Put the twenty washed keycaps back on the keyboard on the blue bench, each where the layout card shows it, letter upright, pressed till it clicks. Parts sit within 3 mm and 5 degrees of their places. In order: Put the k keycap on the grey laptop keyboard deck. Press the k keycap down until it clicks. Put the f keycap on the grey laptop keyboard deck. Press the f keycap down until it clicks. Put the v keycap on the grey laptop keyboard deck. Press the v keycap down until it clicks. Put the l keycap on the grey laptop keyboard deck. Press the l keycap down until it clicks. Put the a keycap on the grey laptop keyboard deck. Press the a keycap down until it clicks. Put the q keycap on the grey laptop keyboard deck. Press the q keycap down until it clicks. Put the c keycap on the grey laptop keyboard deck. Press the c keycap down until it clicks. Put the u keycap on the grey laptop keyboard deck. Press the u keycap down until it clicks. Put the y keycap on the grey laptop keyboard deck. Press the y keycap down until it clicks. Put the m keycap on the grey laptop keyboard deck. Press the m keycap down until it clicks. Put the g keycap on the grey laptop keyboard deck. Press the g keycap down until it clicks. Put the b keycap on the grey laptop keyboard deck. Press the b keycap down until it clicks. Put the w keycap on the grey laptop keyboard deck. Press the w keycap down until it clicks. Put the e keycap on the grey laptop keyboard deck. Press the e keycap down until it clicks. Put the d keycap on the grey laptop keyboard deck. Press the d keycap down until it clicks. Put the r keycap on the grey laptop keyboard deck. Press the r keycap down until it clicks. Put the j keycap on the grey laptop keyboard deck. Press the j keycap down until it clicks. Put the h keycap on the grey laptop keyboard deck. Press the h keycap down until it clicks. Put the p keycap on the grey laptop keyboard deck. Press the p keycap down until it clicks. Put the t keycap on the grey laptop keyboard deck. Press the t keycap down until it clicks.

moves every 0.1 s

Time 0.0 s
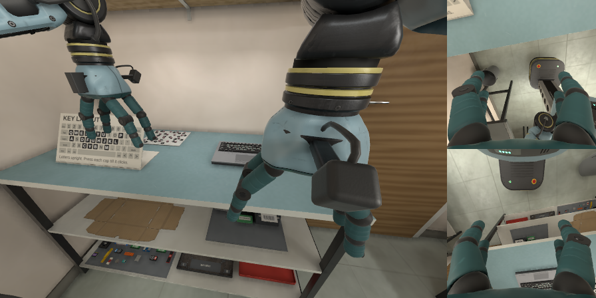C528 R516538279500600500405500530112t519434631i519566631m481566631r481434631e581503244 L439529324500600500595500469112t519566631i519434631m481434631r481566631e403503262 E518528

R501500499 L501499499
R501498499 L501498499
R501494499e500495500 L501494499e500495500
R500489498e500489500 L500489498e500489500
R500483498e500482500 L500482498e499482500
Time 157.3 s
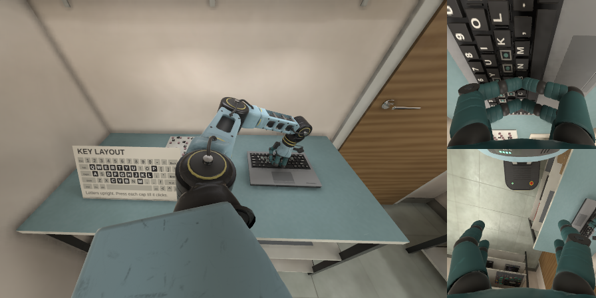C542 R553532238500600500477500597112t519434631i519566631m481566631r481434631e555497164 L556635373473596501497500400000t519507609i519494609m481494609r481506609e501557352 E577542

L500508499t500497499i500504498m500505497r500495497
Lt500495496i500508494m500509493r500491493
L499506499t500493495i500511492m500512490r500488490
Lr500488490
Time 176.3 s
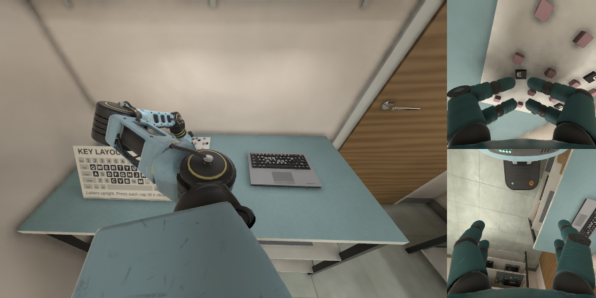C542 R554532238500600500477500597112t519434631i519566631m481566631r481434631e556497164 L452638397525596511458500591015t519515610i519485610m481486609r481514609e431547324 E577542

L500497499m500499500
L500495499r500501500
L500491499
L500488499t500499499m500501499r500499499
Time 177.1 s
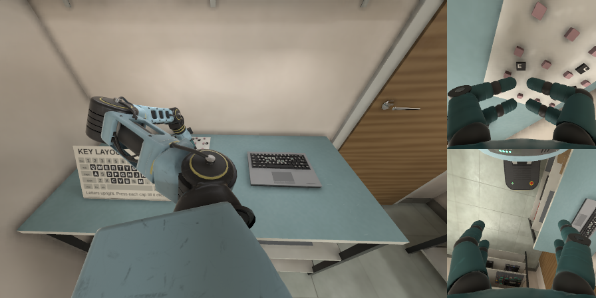C542 R554532238500600500477500597112t519434631i519566631m481566631r481434631e556497164 L452633397525596511458500591013t519514609i519486609m481486609r481514609e431544323 E577542

hold
hold
L499498498500499500500
L498497497
L498500498
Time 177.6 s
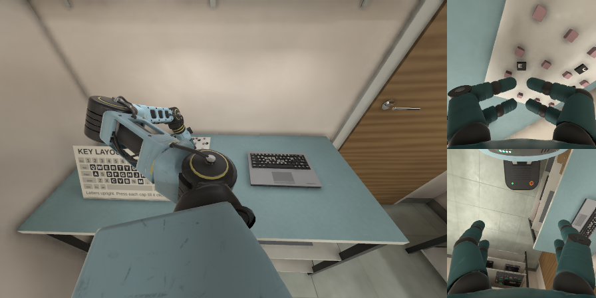C542 R554532238500600500477500597112t519434631i519566631m481566631r481434631e556497164 L452632396525596511457500590012t519514609i519486609m481486609r481514609e431543323 E577542

L499503498
L500504499
hold
hold
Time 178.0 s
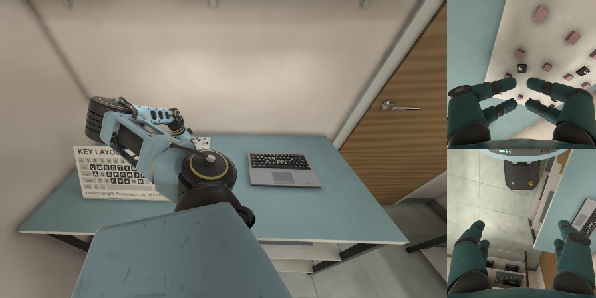C542 R554532238500600500477500597112t519434631i519566631m481566631r481434631e556497164 L452634396525596511457500590012t519514609i519486609m481486609r481514609e431544323 E577542

hold
L500507499
L500515499
L500517500
L500514500501500500500
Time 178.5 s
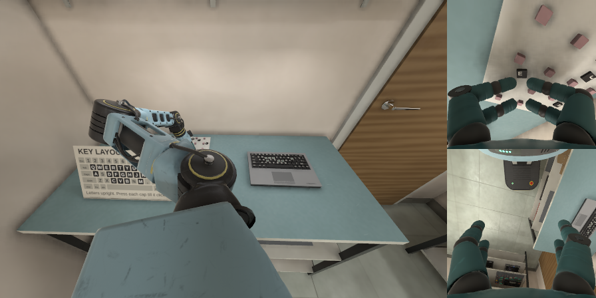C542 R554532238500600500477500597112t519434631i519566631m481566631r481434631e556497164 L452638396525596511457500590012t519514609i519486609m481486609r481514609e431546324 E577542

L500507499
Lt500495500i500505500m500505500r500495500
L500500498
Li500505500m500505500r500495500
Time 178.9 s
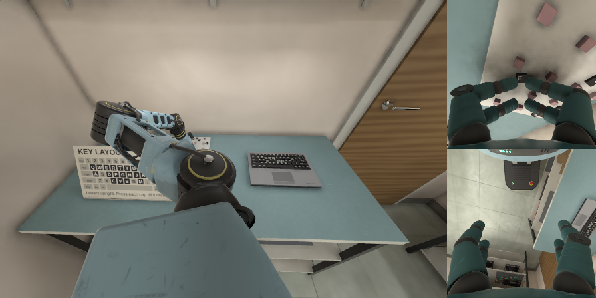C542 R554532238500600500477500597112t519434631i519566631m481566631r481434631e556497164 L452640396525596512457500590006t519511609i519489609m481489609r481511609e431547324 E577542

Lt500495500i500505500m500505500r500495500
Lt500500499i500500499m500505500r500495500
Lt500499499i500501499m500503500r500497500
Lt500498498i500504497m500501498r500499499
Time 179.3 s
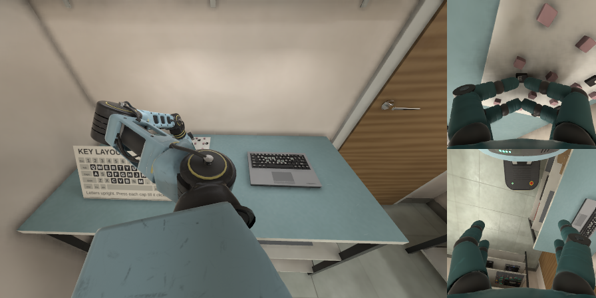C542 R554532238500600500477500597112t519434631i519566631m481566631r481434631e556497165 L452639396525596512457500590006t519511609i519489609m481493610r481507609e431547324 E577542

Lt500496498i500506497m500503496r500497497
hold
Lr500497497
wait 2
L500496499
L501491499e498499497
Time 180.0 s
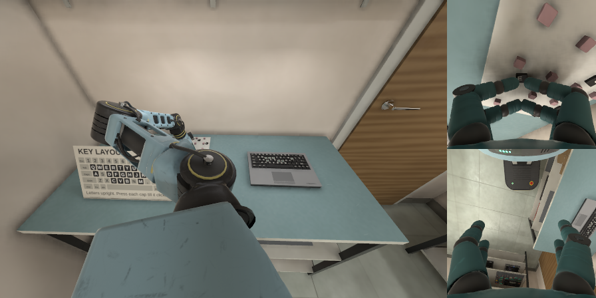C542 R554532238500600500477500597112t519434631i519566631m481566631r481434631e556497165 L452639396525596512457500590006t519511609i519489609m481494608r481506608e431547324 E577542

L505484498500503499500
L512479497500507500500
L527477494500515500500
L543477491500524500500
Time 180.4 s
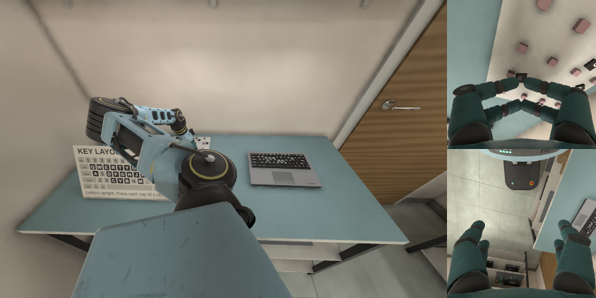C542 R554532238500600500477500597112t519434631i519566631m481566631r481434631e556497165 L456633396525596510464500593005t519510609i519489610m481494608r481506608e431544323 E577542

L558480487500532500500
L568483485500538500500e512498516
L573489483499542499500e517503522
L574494483499543499500e522508527
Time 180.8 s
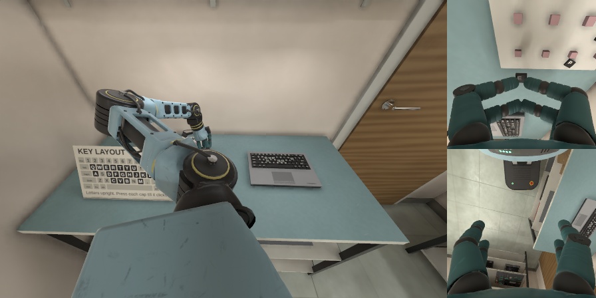C542 R554532238500600500477500597112t519434631i519566631m481566631r481434631e556497165 L475627392527596501500499600005t519510609i519489610m481494608r481506608e435542328 E577542

L573498483500543499500e527509530
L573499483500543499500e532511532
L572499484500543500500e537511532
L571499484500542500500e543515533
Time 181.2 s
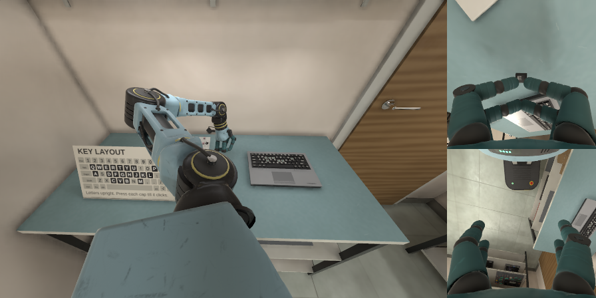C542 R554532238500600500477500597112t519434631i519566631m481566631r481434631e556497164 L504627385522596485556500583005t519510609i519489610m481494608r481506608e445545339 E577542

L570499485500542500500
L569499486500542499500
L568499486500543499500
L566500487500542499500
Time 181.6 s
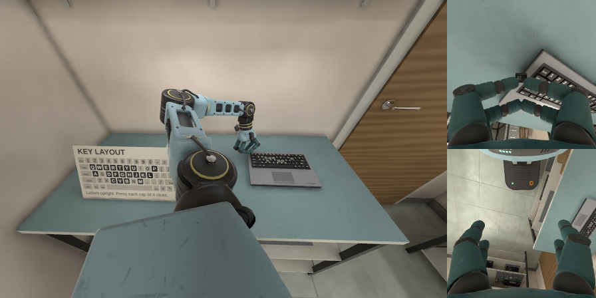C542 R554532238500600500477500597112t519434631i519566631m481566631r481434631e556497164 L525627381513596476587501549005t519510609i519489610m481494608r481506608e464550350 E577542

L560503488501538499500i500507495
L552506490501532499500
L537509493501523500500
L523510496501515500500
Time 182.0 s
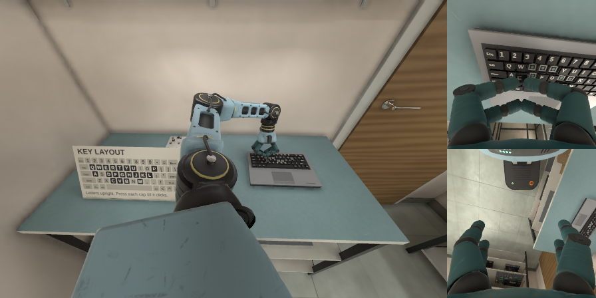C542 R554532238500600500477500597112t519434631i519566631m481566631r481434631e556497164 L547629377501596472600500503005t519510609i519489610m481494608r481506608e483555354 E577542

L511510497
L504508498501503499500
L500505499
hold
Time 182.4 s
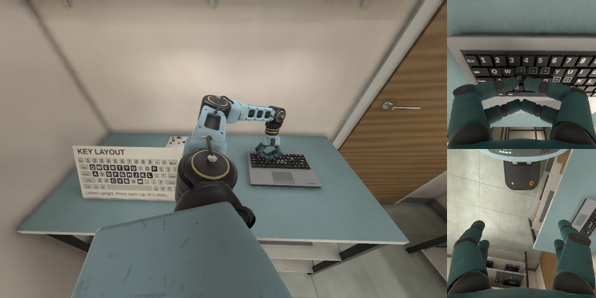C542 R553532238500600500477500597112t519434631i519566631m481566631r481434631e556497164 L550632377499596473600500496005t519510609i519489610m481494608r481506608e487556354 E577542

L499500499
hold
hold
L499502499t500495496i500510492m500505496r500495496
L500506499t500492495i500513489m500509493r500492493
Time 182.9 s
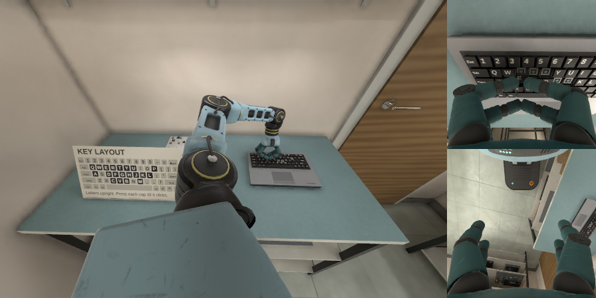C542 R553532238500600500477500597112t519434631i519566631m481566631r481434631e556497164 L549632377499596473600500497005t519510609i519489610m481494607r481506607e487556354 E577542

L500507499
L500506499t500494496i500511492m500507495r500494495
L499502499500500500500t500498499i500504498m500502499r500498499
Lt500501500i500499500m500498500r500501500
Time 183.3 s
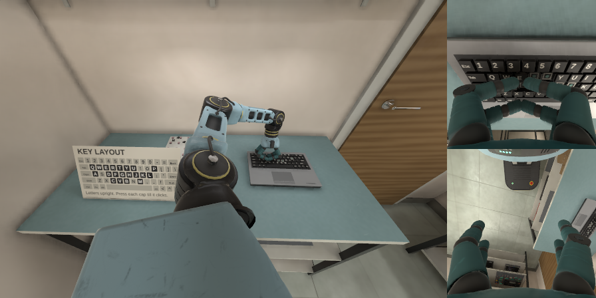C542 R553532238500600500477500597112t519434631i519566631m481566631r481434631e556497164 L550635377499596473600500497005t519510609i519489610m481494607r481506607e488557354 E577542

Lt500504500i500496500m500496500r500503500
Lt500505500i500495500m500496500r500504500
Lt500503500i500497500m500495500r500505500
Li500498500
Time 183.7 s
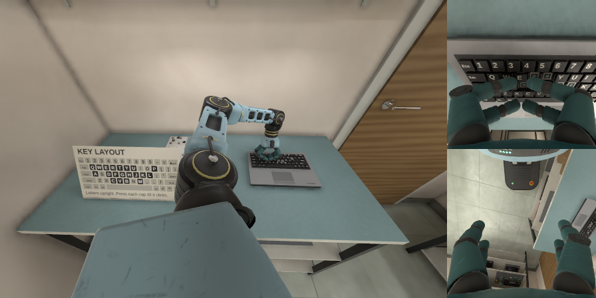C542 R553532238500600500477500597112t519434631i519566631m481566631r481434631e556497164 L550635377499596473600500497012t519514610i519486609m481491607r481509607e488557354 E577542

hold
hold
L499497499i500498501
L499494499t500495500i500505500m500503502r500497502
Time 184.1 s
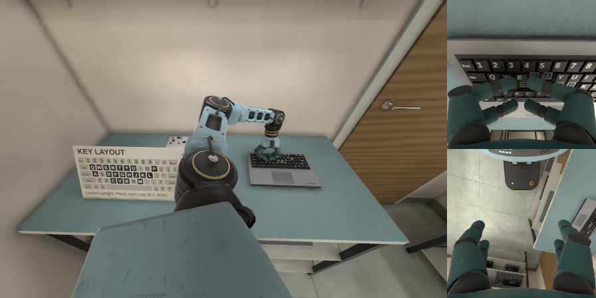C542 R553532238500600500477500597112t519434631i519566631m481566631r481434631e556497164 L550634377499596473600500497013t519514610i519485610m481488608r481512607e488557354 E577542

L499494497
L499496496t500495499m500504501r500496501
Lt500494499i500505499m500505500r500495500
Lt500495500i500505500m500505500r500495500
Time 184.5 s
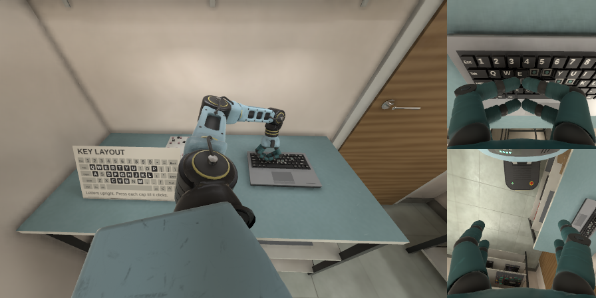C542 R553532238500600500477500597112t519434631i519566631m481566631r481434631e556497164 L550633376499596473600500497000t519507609i519492609m481492609r481507609e487556354 E577542

L499500498t500496500i500505500m500504500
L499501499t500499499i500503498m500503498r500497498
L499503499t500498499i500503498m500504498r500497498
L499504499t500498498
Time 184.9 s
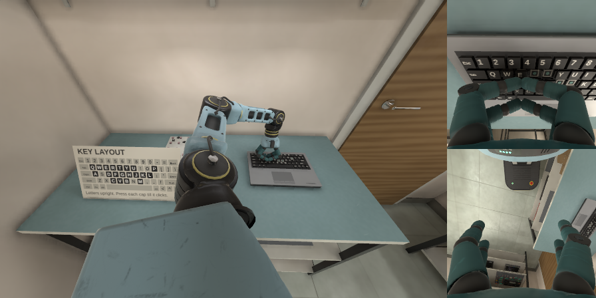C542 R553532238500600500477500597112t519434631i519566631m481566631r481434631e556497164 L549634376499596472600500497000t519506609i519493609m481494609r481506609e488557354 E577542

L499507499i500503498r500497498
L500508499m500503498
Lt500496498i500507496m500507495r500493495
L500506499t500494496i500510493m500511491r500489491
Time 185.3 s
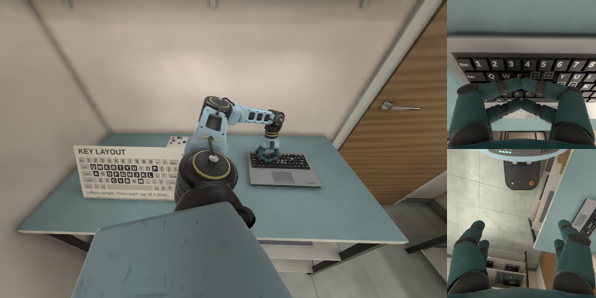C542 R554532238500600500477500597112t519434631i519566631m481566631r481434631e556497165 L550635377499596473600500497000t519505607i519494607m481494609r481506609e489557354 E577542

Lt500493496i500511493m500512490r500488490
hold
hold
L499495499r500489491
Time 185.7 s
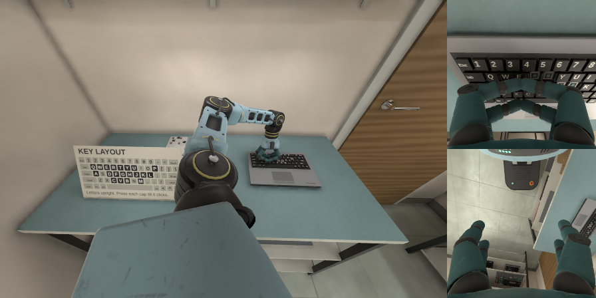C542 R554532239500600500477500597112t519434631i519566631m481566631r481434631e556497165 L550636377499596474600500497000t519504607i519494607m481495609r481505609e489557354 E577542

L498486500499499500500
L494479501499496500500
L487476501499489500500i500511492
L475479504500477500500
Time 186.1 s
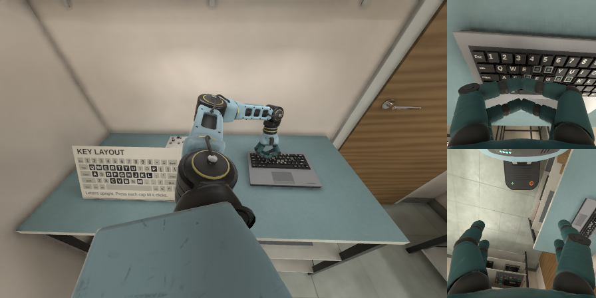C542 R553532238500600500477500597112t519434631i519566631m481566631r481434631e556497164 L547629377501596473600500505000t519505608i519494608m481495609r481505609e484555354 E577542

L462485509500464500500
L448492516499451500500
L437496521499442500500e437486483
L431498523499436500500t500495496i500509494m500509493r500491493e437486477
